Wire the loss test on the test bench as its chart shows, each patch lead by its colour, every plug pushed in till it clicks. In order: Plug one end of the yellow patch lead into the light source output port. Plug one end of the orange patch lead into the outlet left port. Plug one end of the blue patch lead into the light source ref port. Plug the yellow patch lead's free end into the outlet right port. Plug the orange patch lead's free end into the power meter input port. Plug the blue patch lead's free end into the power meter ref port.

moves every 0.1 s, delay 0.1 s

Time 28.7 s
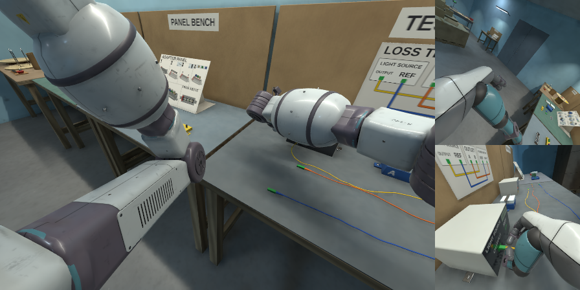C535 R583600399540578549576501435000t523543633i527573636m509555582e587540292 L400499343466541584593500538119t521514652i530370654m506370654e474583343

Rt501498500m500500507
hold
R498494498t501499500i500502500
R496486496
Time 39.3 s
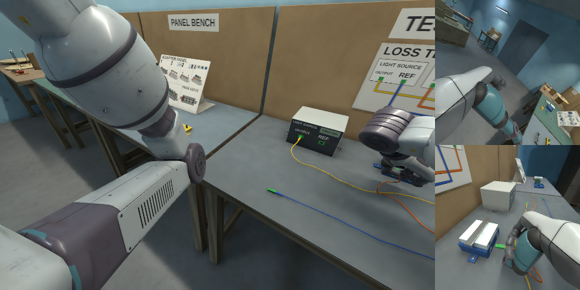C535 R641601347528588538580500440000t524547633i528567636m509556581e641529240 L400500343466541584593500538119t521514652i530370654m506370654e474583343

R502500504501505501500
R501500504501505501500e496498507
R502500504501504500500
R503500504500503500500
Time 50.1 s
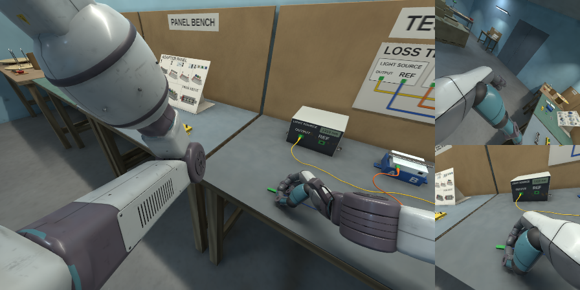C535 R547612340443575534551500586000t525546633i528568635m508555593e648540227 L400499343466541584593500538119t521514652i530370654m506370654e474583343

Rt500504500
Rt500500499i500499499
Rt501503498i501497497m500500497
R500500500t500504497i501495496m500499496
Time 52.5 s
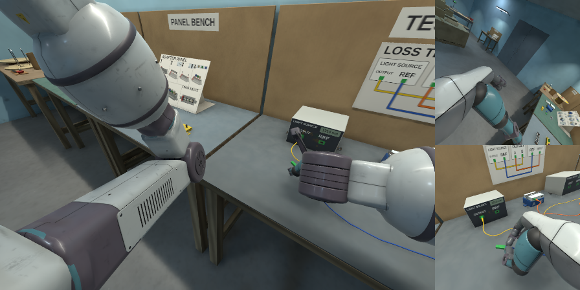C535 R565599353483577562597501524000t524547633i527568636m508555579e638536246 L400499343466541584593500538119t521514652i530370654m506370654e474583343

R515500514498518499500
R516500515499519500500
R516500514499519500500e482501523
R515500514499519499500e482492523
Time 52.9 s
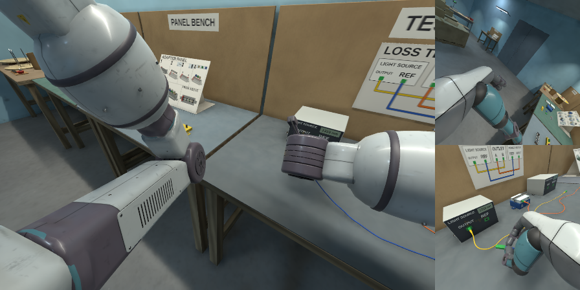C535 R573599359500578563600502497000t524547633i527568636m508555579e632537255 L400499343466541584593500538119t521514652i530370654m506370654e474583343

R515499514499518499500e479485524
R515500515499518499500e479484523
R516499515499519499500e477482523
R517500515498518499500e475481523
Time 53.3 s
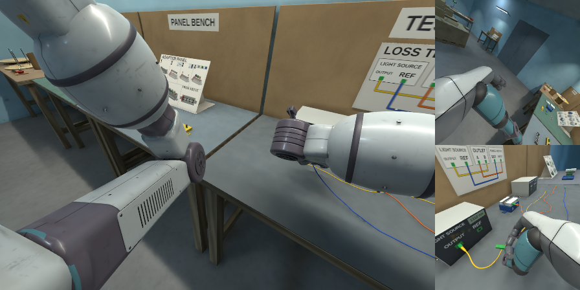C535 R580599365518578560595501470000t524547633i527568636m508555579e624532265 L400499343466541584593500538119t521514652i530370654m506370654e474583343

R517500519498516500500e475479521
R518502522499515500500e474480520
R520502524499512499500e477490518
R519502525499509499500
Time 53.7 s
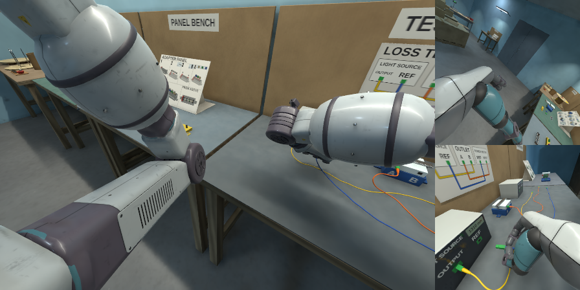C535 R590599375533579552585500447000t524547633i527568636m508555579e611524276 L400500343466541584593500538119t521514652i530370654m506370654e474583343

R516504521500506500500
R512502516500504500500
R506502508500502500500
Rt500505498m500501499
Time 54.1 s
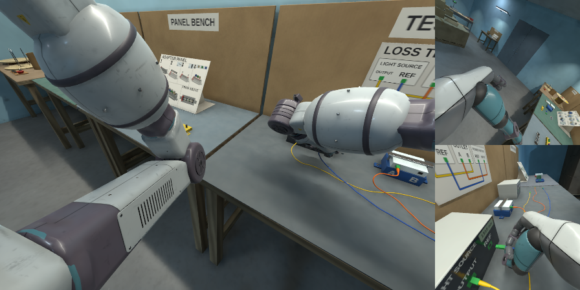C535 R595600382536580548581499441000t524547633i527568636m508555579e607526279 L400499343466541584593500538119t521514652i530370654m506370654e473583343

Ri501494496
Rt500502499i501496497
Rm500499502
hold
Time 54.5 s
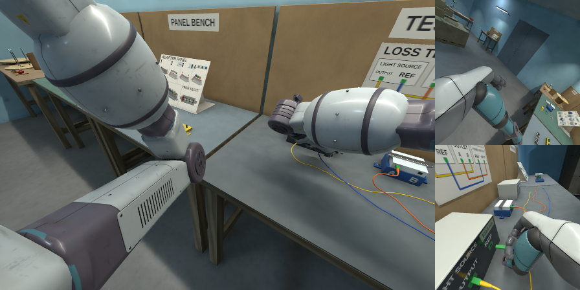C535 R595601382536579549581499441000t524546633i528567636m508556579e606526280 L400499343466541584593500538119t521514652i530370654m506370654e474583343

Rt500503499m500499502
hold
hold
R501499500501501502500
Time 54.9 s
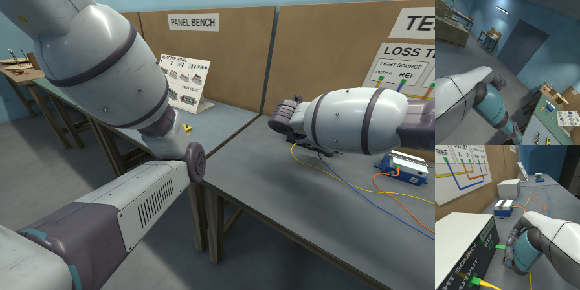C535 R595600382536579549581499441000t524546634i528567635m508555581e606526280 L400499343466541584593500538119t521514652i530370654m506370654e474583343

R501499501503503505500
R501500502504505509500
R501500502504505510500
R501499502503504508500
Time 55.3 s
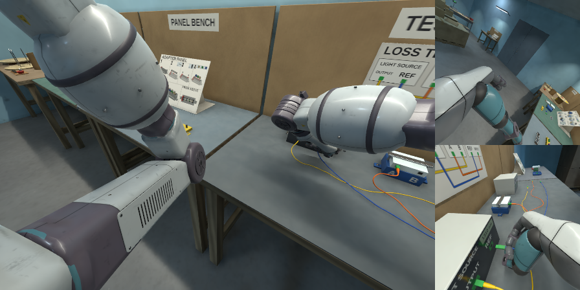C535 R595600383531580550577509437000t524546634i528567635m508555581e608527278 L400499343466541584593500538119t521514652i530370654m506370654e474583343

R500500501502503506500m500500501
R500500501
R500500500501500501500
hold
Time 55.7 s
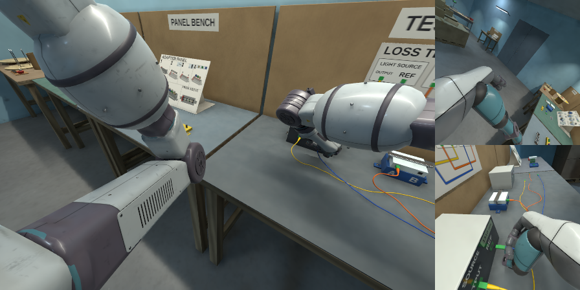C535 R595600383527581552574517435000t524546634i528567635m508555581e610529277 L400499343466541584593500538119t521514652i530370654m506370654e474583343

hold
hold
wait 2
R503500503501500502500
R506501506503500503500
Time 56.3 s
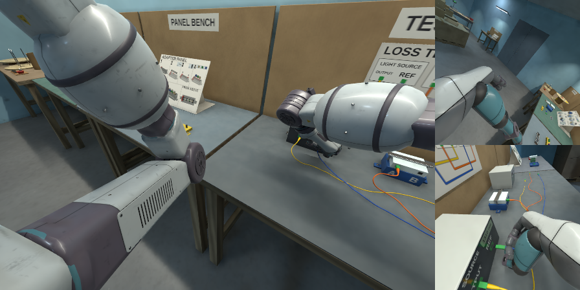C535 R595600383527581552574517435000t524546634i528567635m508555581e610529277 L400499343466541584593500538119t521514652i530370654m506370654e474583343

R506501506502500503500
R504500504
R502499504
R502500504
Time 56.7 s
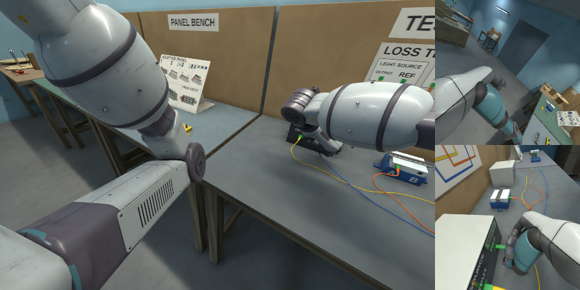C535 R597601385524581554573521435000t524546634i528567635m508555581e611530276 L400499343466541584593500538119t521514652i530370654m506370654e473583343

R502500503t502504498
Rt502505498i501495498m500500499
Ri501495497m500501498
Rt502506497i501494497
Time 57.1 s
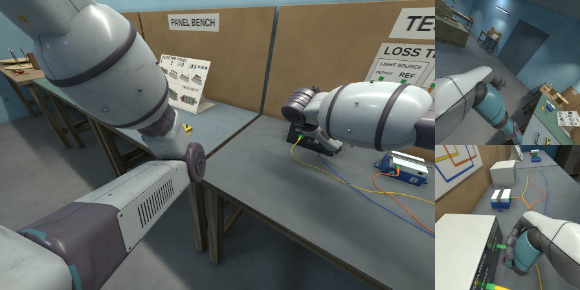C535 R598600386524581554573521435000t524546633i528567635m508555581e611530277 L400499343466541584593500538119t521514652i530370654m506370654e474583343

Rt502507497
Ri501493496m500500499
hold
R500500499
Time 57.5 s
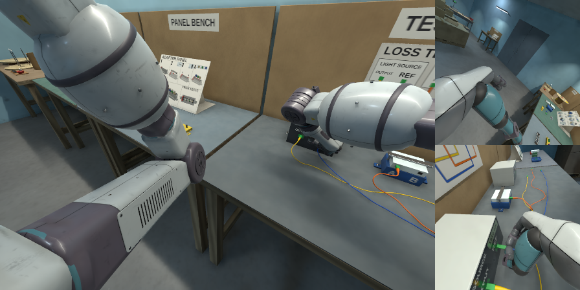C535 R598600386524581554573521435000t523546634i527567635m508556579e611530277 L400499343466541584593500538119t521514652i530370654m506370654e474583343

R498500497
R497500496i501494497
R497500496t502504498i501496498
R498500497t501504498i500497498m500500501
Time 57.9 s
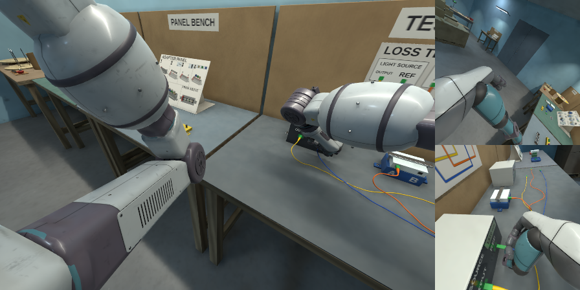C535 R597600385524581554573521435000t524546634i527567635m508556579e612530276 L400499343466541584593500538119t521514652i530370654m506370654e474583343

Ri501497498
Rm500499502
hold
hold
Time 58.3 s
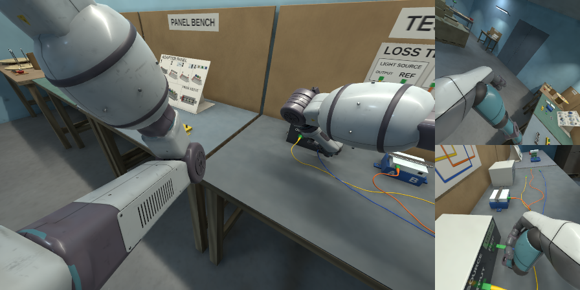C535 R597600384524581554573521435000t524546634i528567635m508555581e612530276 L400499343466541584593500538119t521514652i530370654m506370654e474583343

hold
hold
R500500501502499501500
R500500501503498503500
R501500500503497504500
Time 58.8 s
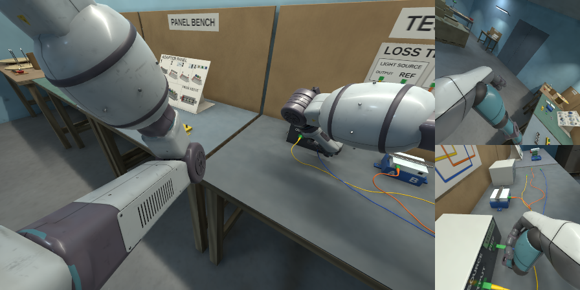C535 R596600385522580556574524437000t524546634i528567635m508555581e613530275 L400499343466541584593500538119t521514652i530370654m506370654e474583343

R502500500504497504500
R502500500504497504500
R501500501503498504500
R502500502502499502500
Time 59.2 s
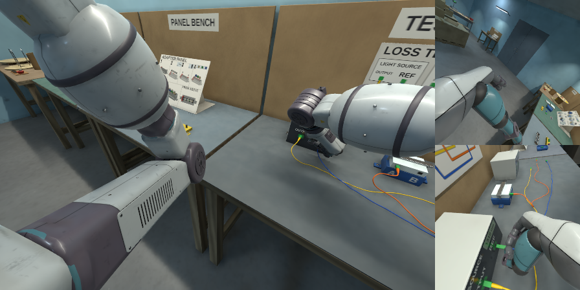C535 R597600385516578561575531441000t524546634i528567635m508555581e617530272 L400499343466541584593500538119t521514652i530370654m506370654e474583343

R502501503501499501500
R503501504
R503500504
hold
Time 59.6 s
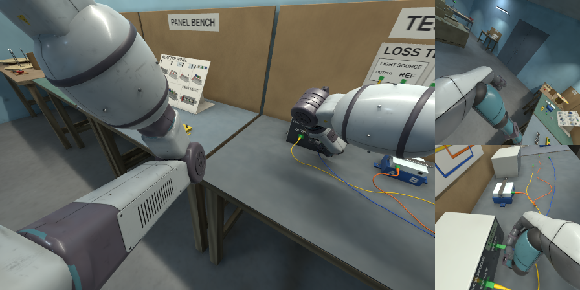C535 R598601387514578562575533442000t524546633i528568635m508555581e618531271 L400499343466541584593500538119t521514652i530370654m506370654e474583343

Rt501504498i500496498
Rt501505498i500495498m500501499
Rt502506497
Ri501494497m500501498
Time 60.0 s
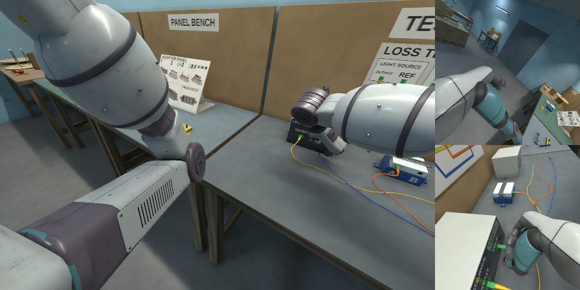C535 R598600387514578562575533442000t524546633i527568635m508555580e618531271 L400499343466541584593500538119t521514652i530370654m506370654e474583343

Rt502507497i501493497
hold
R502500502t502508496
R503500503
R503500504
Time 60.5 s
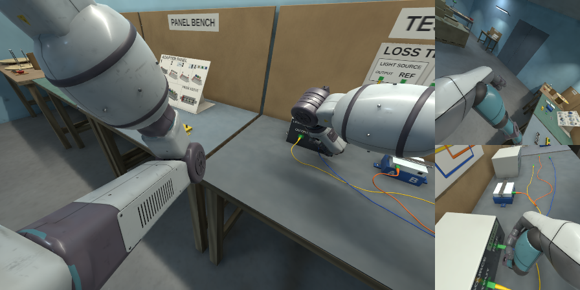C535 R598600387514578562575533442000t524546634i527567636m508556579e618531271 L400499343466541584593500538119t521514652i530370654m506370654e474583343

R503501505
R504501506
R504501506
R504501506
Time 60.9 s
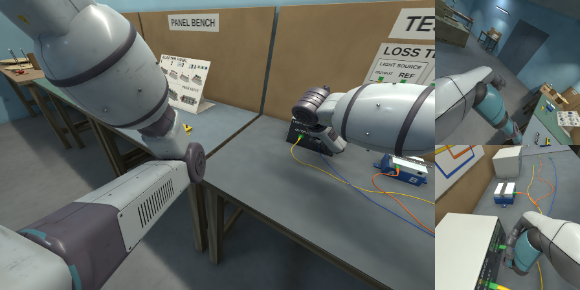C535 R599600388514578562575533442000t523546633i527568636m508556579e617531272 L400499343466541584593500538119t521514652i530370654m506370654e474583343

R504501506
hold
hold
hold
R500502502t502504498i501496498
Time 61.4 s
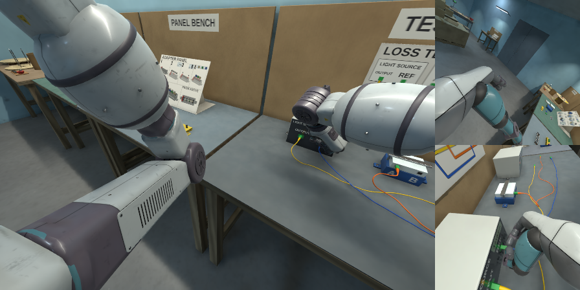C535 R599600389514578562575533442000t523547633i527568636m508556579e617531272 L400499343466541584593500538119t521514652i530370654m506370654e474583343

R499502500t500500501i500499500
R499501499t500499500i500501500
hold
Rt500498500i500502500
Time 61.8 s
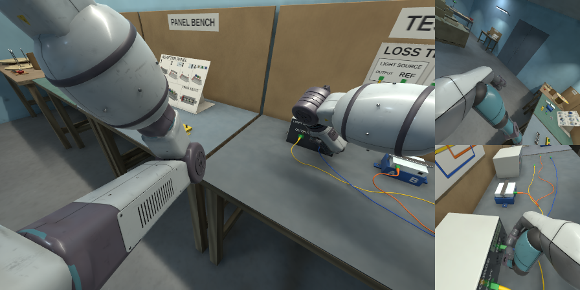C535 R599600388514577562575533442000t523546634i527568636m508556579e617531271 L400499343466541584593500538119t521514652i530370654m506370654e474583343

Rt500496500i499505500m500499505
Rt501493500i499508500m500498509
Rt501494500m500498509
Rt501497500m500500507
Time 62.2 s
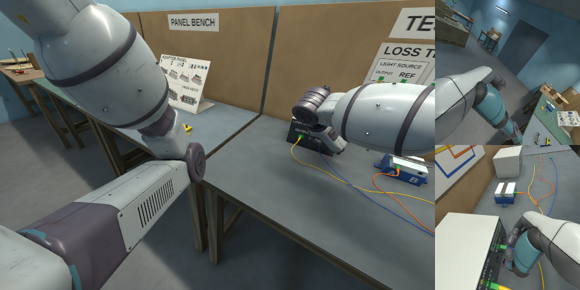C535 R599600388514578562575533442005t524540634i526576636m509554587e617531271 L400499343466541584593500538119t521514652i530370654m506370654e474583343

Rm500500505
Rt500501500i500499499
R498494498t500498500i500502499m500500502
R496486495t500498500
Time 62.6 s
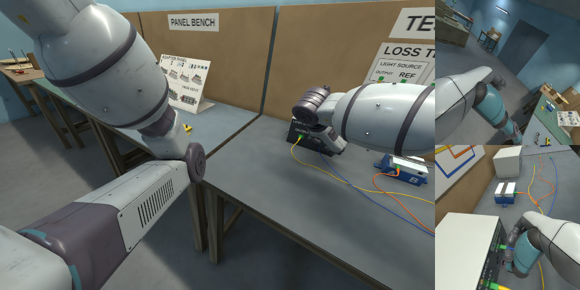C535 R599600388514578562575533442006t524539633i526577635m509554592e617531271 L400499343466541584593500538119t521514652i530370654m506370654e474583343

R493480490
R489478485
R490475477500499499500
R495473468500498498500
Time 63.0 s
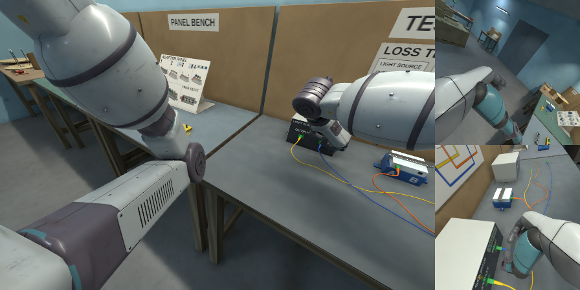C535 R595590381514577562575532443009t524537633i526579635m509554592e620525267 L400500343466541584593500538119t521514652i530370654m506370654e474583343

R509473464501496497500e524479469
R523476463501494496500e529480461
R531478463501493495500e530484456
R533479464501492495500e529486453
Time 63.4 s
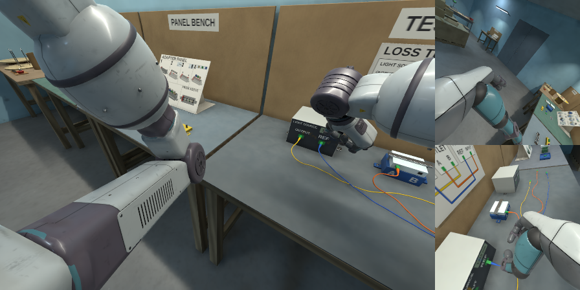C535 R601580368514575565581529449009t524537633i526579635m509554592e629518257 L400499343466541584593500537119t521514652i530370654m506370654e474583343

R532478465501492494500
R531478464501493494500
R531479464502493495500
R532479464502493495500
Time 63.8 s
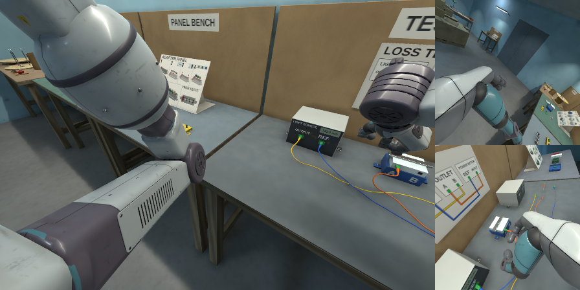C535 R615571352512573568588523459009t524537633i526579635m509554592e641513235 L400500343466541584593500537119t521514652i530370654m506370654e474583343

R533479464501493494500e519495443
R532479464501493494500e516498443
R531478464502493494500e514501440
R531479464502493495500e511503439
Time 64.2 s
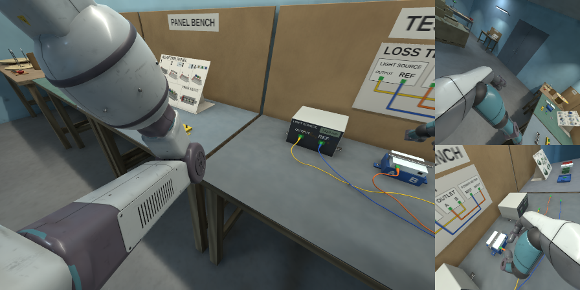C535 R629561337511570571594516470009t524537633i526579635m509554592e650512211 L400500343466541584593500537119t521514652i530370654m506370654e474583343

R532479465502493495500
R532479465502493494500
R532479464502493494500e505524439
R532479464502493495500
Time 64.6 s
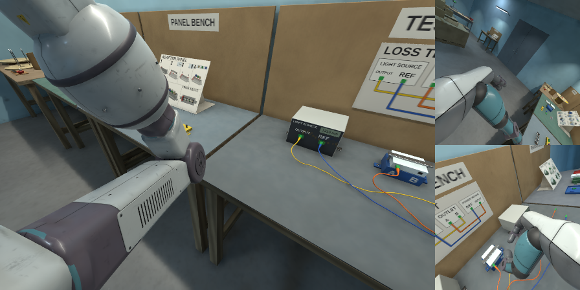C535 R644550319508567574598507482009t524537633i526579635m509554592e654519178 L400500343466541584593500537119t521514652i530370654m506370654e474583343

R531481466502493495500
R527481470502493495500e496524451
R520485477501495496500
R514491484501497497500
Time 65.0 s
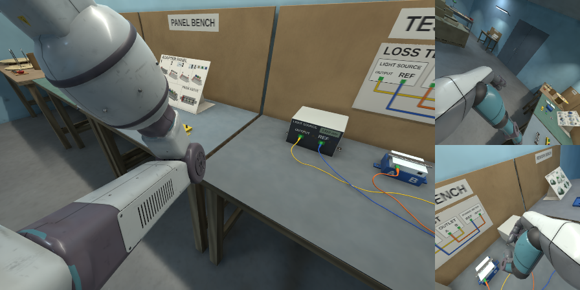C535 R656543307505565576600501492009t524537633i526579635m509554592e653528158 L400499343466541584593500537119t521514652i530370654m506370654e474583343

R507495492
R503499498
hold
hold
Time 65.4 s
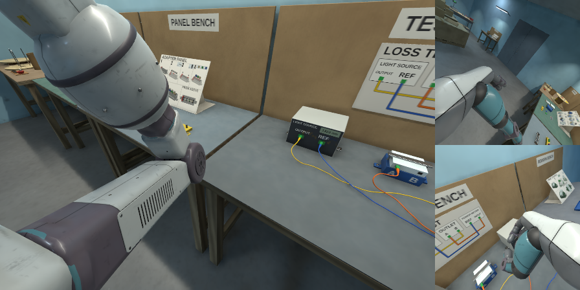C535 R658541304505564576600500493009t524537633i526579635m509554592e652529154 L400500343466541584593500538119t521514652i530370654m506370654e474583343

hold
B500499499
B499496496
B498492492
B498488489
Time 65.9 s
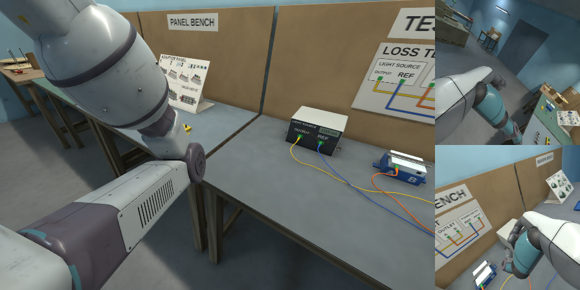C535 R658541304506564576600500493009t524537633i526579635m509554592e653529153 L400500343466541584593500538119t521514652i530370654m506370654e475583342

B498485486
B497482482
B496479479
B495476477
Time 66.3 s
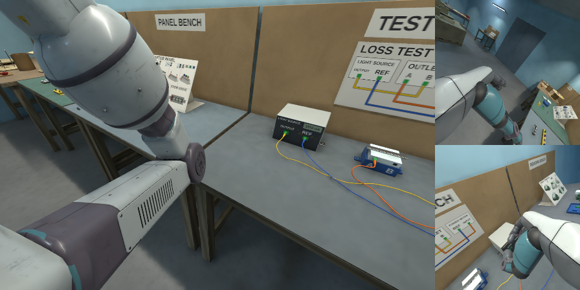C535 R658541304506564576600500493009t524537633i526579635m509554592e652529154 L400500343466541584593500537119t521514652i530370654m506370654e474583342

B495473474
B494470471
B494468469
B493467468
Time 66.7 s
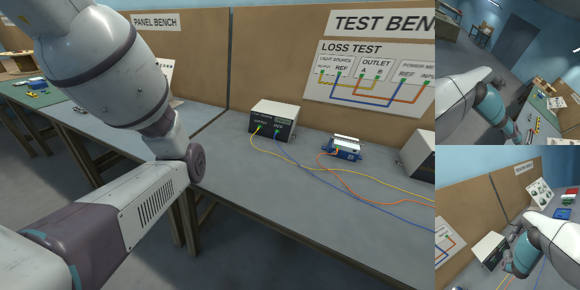C535 R658541304506564576600500493009t524537633i526579635m509554592e652529154 L400500343466541584593500538119t521514652i530370654m506370654e474583342

B493466466
B492464464
B492462463
B492462463
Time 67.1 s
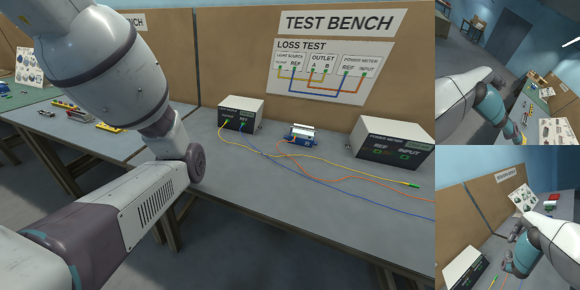C535 R658541304505564576600500493009t524537633i526579635m509554592e652529154 L400500343466541584593500538119t521514652i530370654m506370654e474583342

B492462463
B492462463
B492462463
B493462463
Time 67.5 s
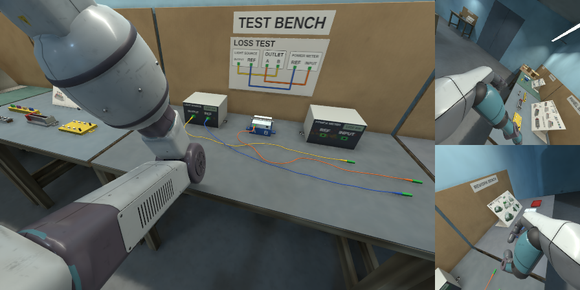C535 R658541304505564576600500493009t524537633i526579635m509554592e653529151 L400500343466541584593500538119t521514652i530370654m506370654e477583341

B493463464
B493465465
B493466467
R498499500 B493468469
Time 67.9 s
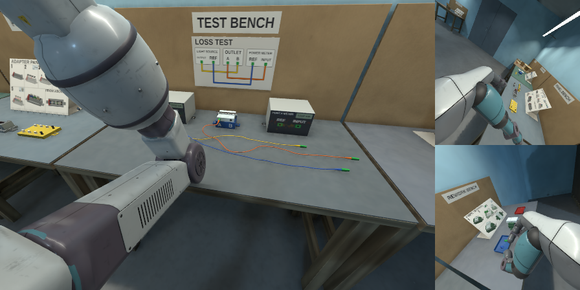C535 R658542304505564576600500493009t524537633i526579635m509554592e652529154 L400499343466541584593500538119t521514652i530370654m506370654e473583343

B494470471
B495473473
B495475475
B496478478
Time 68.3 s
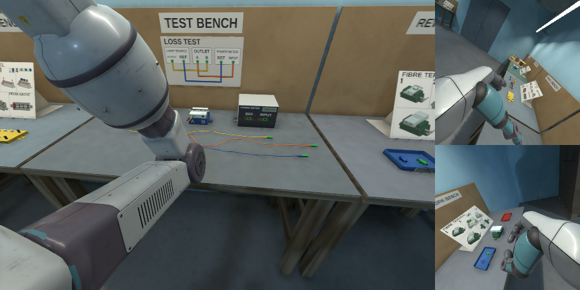C535 R658542304505564577600500493009t524537633i526579635m509554592e653529152 L400499343466541584593500538119t521514652i530370654m506370654e476583342

B496481482
B497484485
B498488488
B499491491
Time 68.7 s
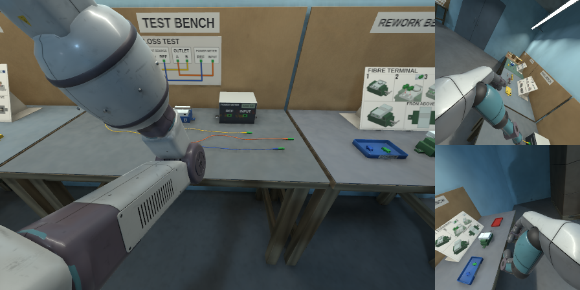C535 R658541304505564577600500493009t524537633i526579635m509554592e652529155 L400499343466541584593500538119t521514652i530370654m506370654e473583343

B499495495
hold
hold
hold
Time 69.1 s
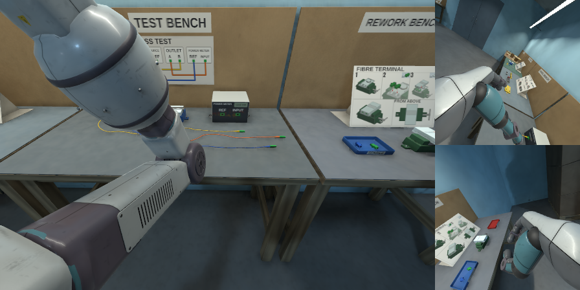C535 R658542304505564577600500493009t524537633i526579635m509554592e652529155 L400499343466541584593500538119t521514652i530370654m506370654e473583343

hold
hold
hold
hold
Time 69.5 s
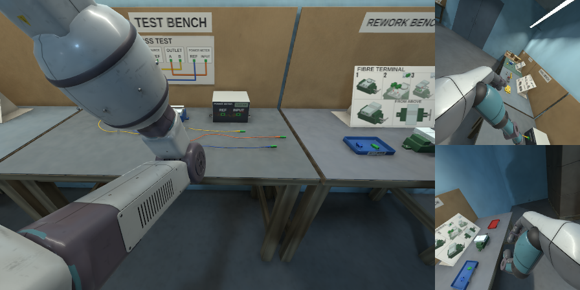C535 R658541304505564576600500493009t524537633i526579635m509554592e652529155 L400499343466541584593500538119t521514652i530370654m506370654e474583343

hold
hold
Li498500500m500510500
Li496500500m500537493
Li493500499m501564468
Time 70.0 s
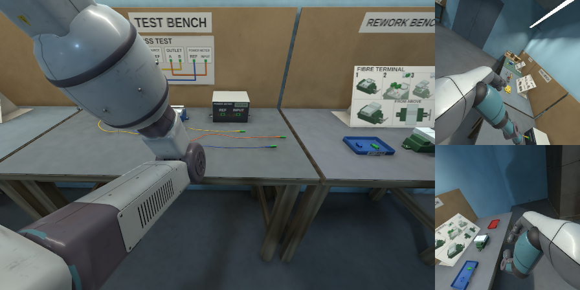C535 R658541304505564576600500493009t524537633i526579635m509554592e652529155 L400500343466541584593500538119t521514652i529370654m506377654e474583343

Li494500499m502559450
Lm503533450
hold
hold
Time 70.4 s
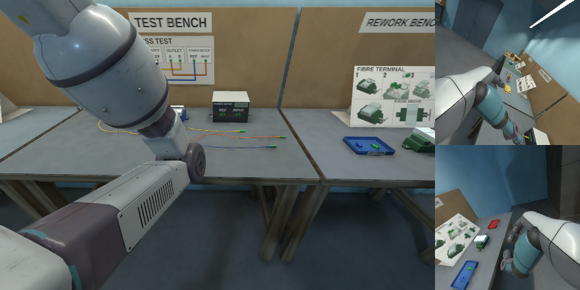C535 R658541304505564576600500493009t524537633i526579635m509554592e652529155 L400500343466541584593500538086t521514652i522371653m508445599e474583343

Lm500501497
hold
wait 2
L501498501499500501500
L502496502498501503500
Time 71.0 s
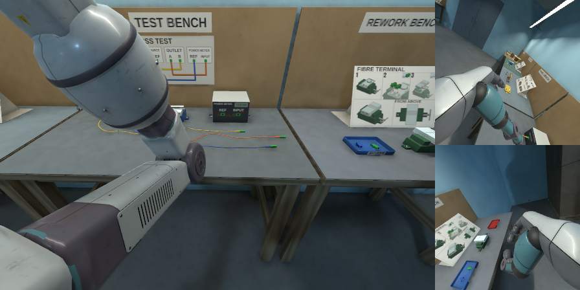C535 R658541304505564576600500493009t524537633i526579635m509554592e652529155 L400499343466541584593500538085t521514652i522371653m508446593e474583343

L503494503497501504500
L504492504496501506500
L505489505494501507500
L506487507493502508500e491498504
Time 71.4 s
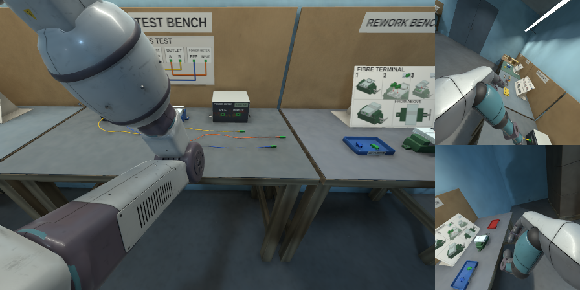C535 R658541304505564576600500493009t524537633i526579635m509554592e652529155 L402496345463544582593511536085t521514652i522371653m508446593e472582343

L507486507492502510500e488499504
L508485508491502512500e488499503
L510483509490501513500e488498503
L512481510489501514500e488497504
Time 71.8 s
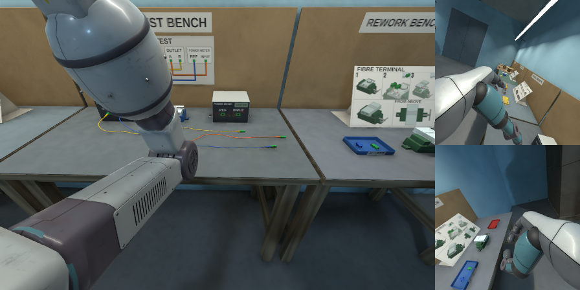C535 R658541304505564576600500493009t524537633i526579635m509554592e652529154 L404490348458548577591528532085t521514652i522371653m508446593e468582345

L513480511487501516500e486497504
L514480512486500517500e484497504
L515480513485499518500e482498504
L516479513483498520500e479498504
